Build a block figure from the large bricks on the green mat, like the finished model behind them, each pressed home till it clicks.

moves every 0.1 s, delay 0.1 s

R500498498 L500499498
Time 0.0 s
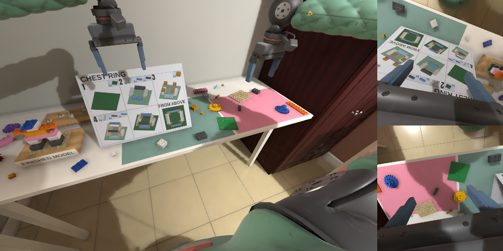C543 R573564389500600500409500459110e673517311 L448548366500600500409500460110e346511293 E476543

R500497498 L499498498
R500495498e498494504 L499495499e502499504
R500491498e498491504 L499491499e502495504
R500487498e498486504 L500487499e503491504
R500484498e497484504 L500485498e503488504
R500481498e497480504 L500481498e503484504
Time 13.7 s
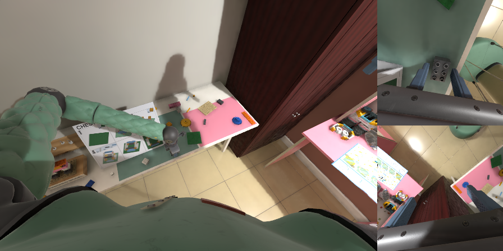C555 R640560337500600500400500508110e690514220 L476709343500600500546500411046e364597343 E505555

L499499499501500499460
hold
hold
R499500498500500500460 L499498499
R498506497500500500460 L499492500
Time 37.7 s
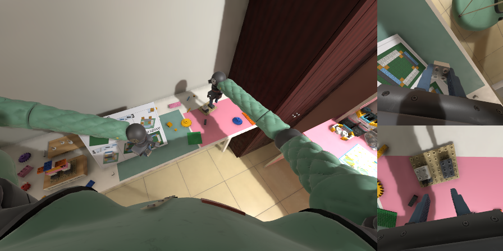C555 R550689429500600500579500561045e615636320 L443687335500600500453500412030e333574318 E505555

R562496485499506500500 L541475544500505500500e536492543
R564498484499506500500 L543480546500505500500e540494544
R562502483500505500500 L545485545500505500500e543496543
R563504483500505500500 L546488546500505500500e547498542
R561508484500506500500 L546491546501504500500e547501538
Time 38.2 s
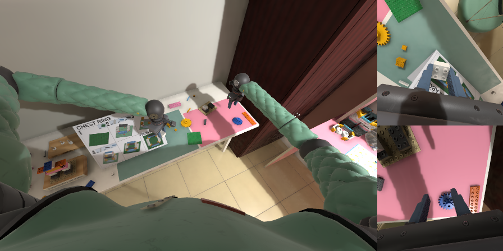C555 R584688420500600500586500552045e639633302 L466674360500600499445499417030e355569343 E505555

R561513485500506500500 L546494547501504500500e549502536
R555519486500505500500 L546497547501505500500e550504533
R547524488500504500500 L546500548500505499500e553505531
R528523492 L545502548500505499500
R512517496500501499500 L544503548501505500500
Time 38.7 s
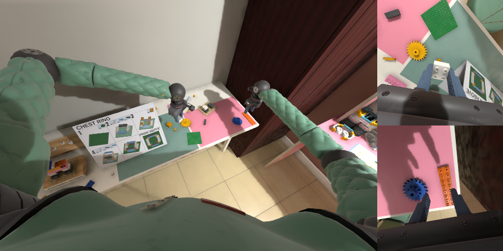C555 R610697414499600500590501544045e647632292 L487672383500600499439499421030e373569356 E505555

R502508498 L544506547501505500500
L544508547501505499500
R499498499 L544510547501505499500
L542511546501504500500
L543513546501504500500
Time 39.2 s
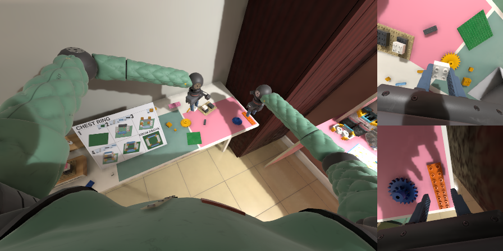C556 R613702412500600499590500543045e648632291 L511676408500600499432499427030e400574367 E505555

L543516546501505500500
L542521545501505500500
L540524544502504499500
L536529539502504499500
L529531533501504500500
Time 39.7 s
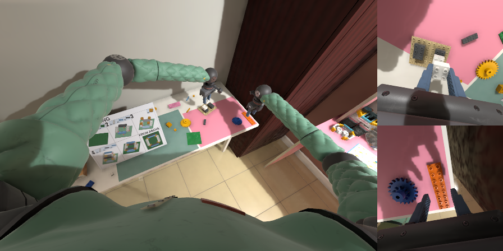C556 R613702412500600500590500543045e647632291 L534686432500600499426499432030e432583370 E505555

L517528520
L507521509
L499510503
hold
L497499499
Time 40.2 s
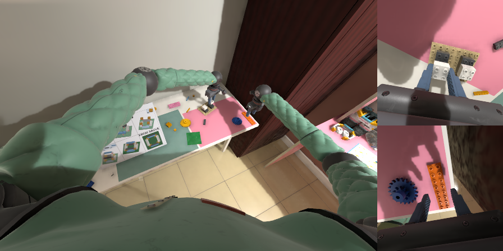C556 R612702412500600500590500543045e647632290 L543699442500600499424499435030e452593367 E505555

hold
hold
hold
hold
R498498499
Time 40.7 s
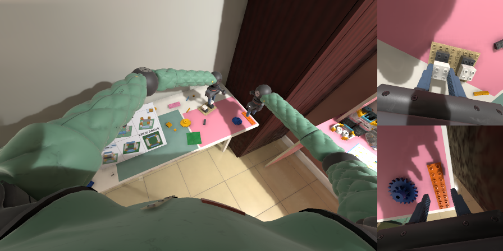C556 R613702412500600500590500543045e647632291 L543699442500600499424499435030e452593367 E505555

hold
hold
hold
hold
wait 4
L499502499
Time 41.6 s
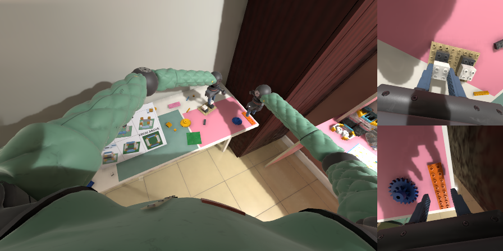C556 R612702412500600500590500543045e647633291 L543699442500600499424499435030e452593367 E505555

L499505500
L499507500
L499505499
L500505498
L499505499
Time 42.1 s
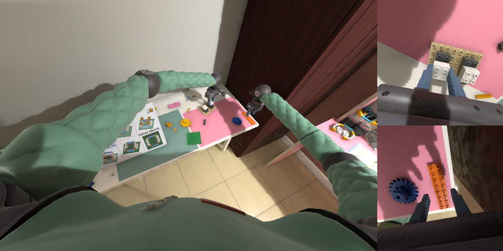C556 R612702412500600500590500543045e647633291 L542703442500600499424499435030e454595366 E505555

L499505498
L498508498
L498509498
hold
hold
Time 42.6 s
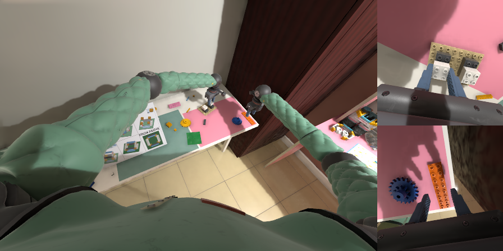C555 R613702413500600500590500543045e647633292 L543703444500600499424499435030e456596366 E505555

hold
L498502498
L498496498
L498494498
hold
hold
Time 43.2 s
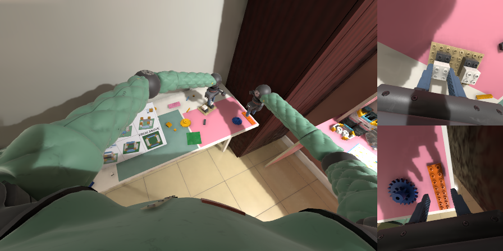C556 R612702412500600499590500543045e646633291 L542702442500600499424499435030e454595366 E505555

hold
hold
hold
hold
hold
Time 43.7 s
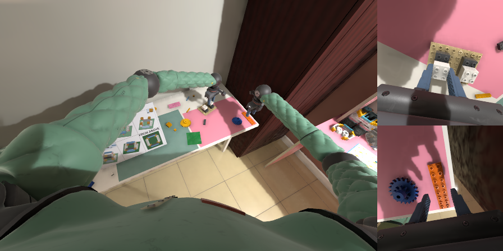C555 R612702412500600500590500543045e647633291 L542702442500600500424499435030e453595366 E505555

hold
hold
hold
L499499499
L500501499
L500503499
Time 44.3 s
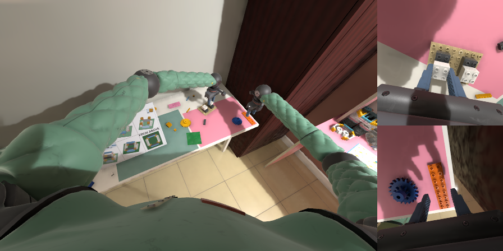C556 R612702412500600500590500543045e647633291 L542702442500600499424499435030e454595366 E505555

L499504499
L498506498
L498510498
hold
hold
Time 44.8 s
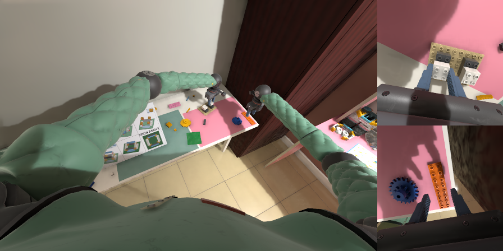C555 R613702413500600500590500543045e647633292 L543703444500600500424499435030e456596367 E505555

L497503498
L497496498
L497494499
L498494498
hold
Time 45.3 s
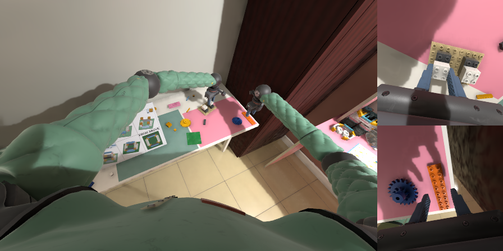C556 R612702412500600499590500543045e646633291 L542702442500600499424499435030e454595365 E505555

hold
hold
hold
hold
hold
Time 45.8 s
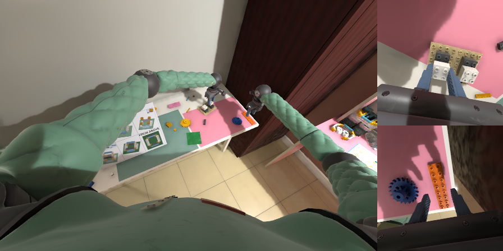C555 R612702412500600500590500543045e647633291 L542702443500600499424499435030e453595366 E505555

hold
hold
hold
L499499499
L499501499
L499503499
